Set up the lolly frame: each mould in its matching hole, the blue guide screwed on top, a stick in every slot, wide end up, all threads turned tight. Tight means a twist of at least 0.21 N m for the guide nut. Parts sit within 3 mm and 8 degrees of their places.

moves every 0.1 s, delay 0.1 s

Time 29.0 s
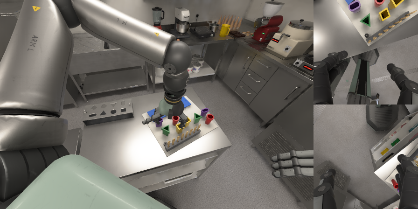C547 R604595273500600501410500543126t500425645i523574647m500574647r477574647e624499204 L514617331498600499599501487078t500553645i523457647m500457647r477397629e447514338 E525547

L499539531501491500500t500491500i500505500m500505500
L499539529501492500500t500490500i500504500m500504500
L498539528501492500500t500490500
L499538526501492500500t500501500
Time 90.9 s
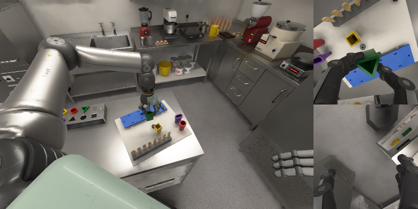C547 R604595273500600501410500543126t500425645i523574647m500574647r477574647e624499203 L487642370503600500400503505036t500529645i523488648m500476646r477415643e421545342 E525547

L435499502499502500500e454499477
L436499502499502501500
L436499502500502501500
L436500502500502500500
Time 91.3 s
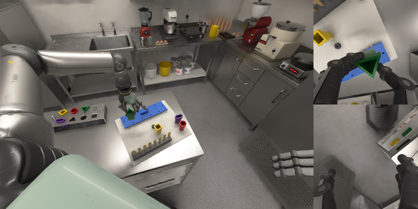C547 R604595273500600501410500543126t500425645i523574647m500574647r477574647e624499203 L459643371504600499400504508036t500529645i523488648m500476646r477412641e400546332 E525547

L435500502500502500500
L435499503500502501500
L436499503500502501500t500490498i500511496m500505499r500501500
L436499502500502500500t500488497i500512495m500506499
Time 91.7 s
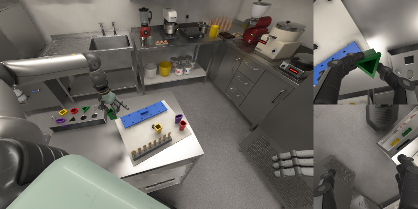C547 R604595273500600501410500543126t500425645i523574647m500574647r477574647e624499204 L426643373503600499401503512036t500529645i523488648m500476646r477412640e382550316 E525547

L437499502500502500500r500502501
L436499503500502501500r500504502
L436499503500502501500r500505503
L436499502500502501500
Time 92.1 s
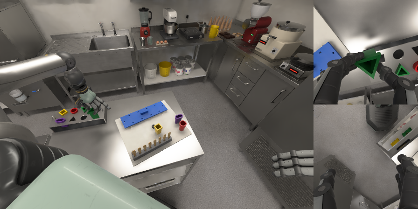C547 R604595273501600501410500543126t500425645i523574647m500574647r477574647e624499204 L401643375504600499401504514036t500529645i523488648m500476646r477414641e376552309 E525547

L437499502501502500500
L439500503501502500500
L444502502500502501500
L455506502
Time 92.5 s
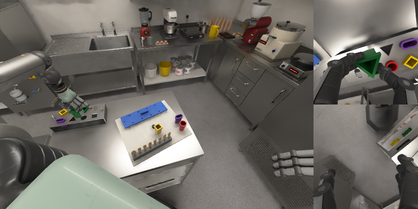C547 R604595273501600501410500543126t500425645i523574647m500574647r477574647e625499204 L373643376504600499402504517036t500529645i523488648m500476646r477418644e375553306 E525547

L467510501500501501500
L482512500501501501500
L493511499t500490498i500511496m500505499
L498506498t500491498i500510496m500504499
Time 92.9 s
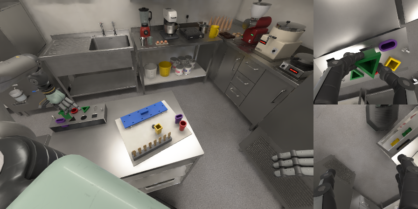C547 R604595273501600501410500543126t500425645i523574647m500574647r477574647e625499203 L358649377503600499402503519036t500529645i523488648m500476646r477418644e378554311 E525547

hold
hold
L501498499
hold
